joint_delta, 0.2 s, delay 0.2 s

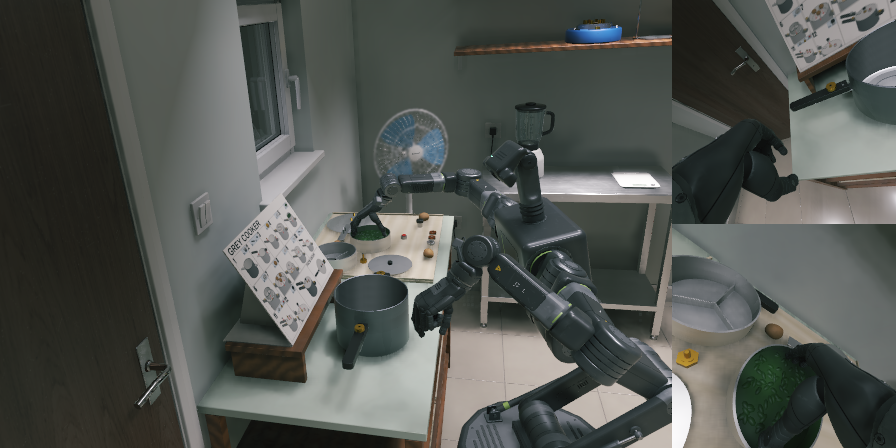R joints 128 85 -111 96 74 -68 36, 504 -533 63, -7 2 -100, 92 -38 -7, 96, tips 15 -16 121, 21 110 122, 4 110 123, -13 111 120, -28 108 99. L joints 124 84 -76 124 86 -92 44, 418 363 203, 0 0 -100, -100 -9 0, 19, tips 15 -23 125, 15 -70 125, 6 -43 75, -10 -40 66, -22 -39 60. Torso joints 157. Base. Camera 604 1409 911, 1 -93 -38, -100 2 -7

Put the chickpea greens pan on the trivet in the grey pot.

R496500499501499504502500t501484490i500515489m500520485r500515489l499513489 L500500500500500500500501t500500500i500500501m500500500r500500501l500499500 B500500500
